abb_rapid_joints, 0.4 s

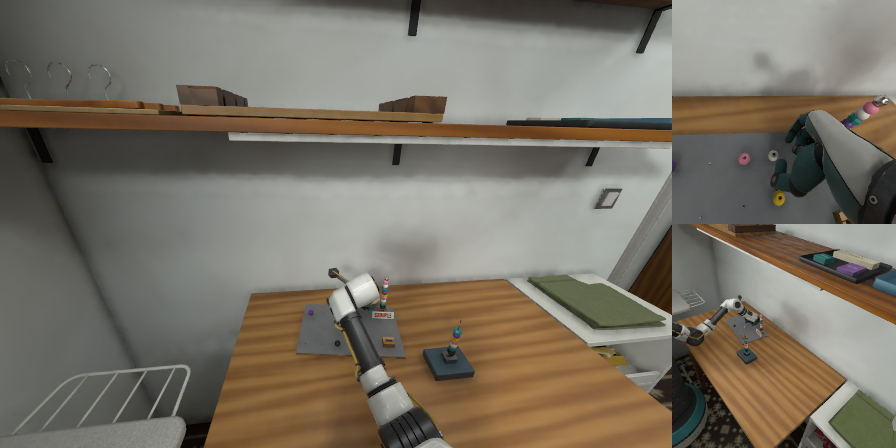R joints 35 16 78 -9 -78 59, 612 -410 42, 23 13 -96, 51 -86 0, 15, tips 17 26 106, 17 69 108, 6 43 74, -10 40 66, -21 39 59. Torso joints 313. Base. Camera 106 -48 628, 80 -44 -40, -47 -88 3
MoveAbsJ [35.3,15.6,78.4,-9.0,-78.0,59.4], vmax, fine, tool0;
g_MoveTo 15.0;
Set_thumb [16.9,25.9,106.4];
Set_index [17.2,68.6,107.5];
Set_middle [6.0,43.2,74.3];
Set_ring [-10.1,40.3,65.8];
Set_little [-21.3,39.0,59.4];
Set_torso [312.7];
Set_base [0.0,0.0,0.0];

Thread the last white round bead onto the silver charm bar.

MoveAbsJ [35.1,15.5,78.0,-9.1,-77.4,59.5], vmax, fine, tool0;
g_MoveTo 15.1;
Set_thumb [17.0,25.8,106.4];
Set_index [16.8,68.7,107.4];
Set_middle [6.0,43.2,74.5];
Set_ring [-10.1,40.2,65.8];
Set_little [-21.1,39.7,58.7];
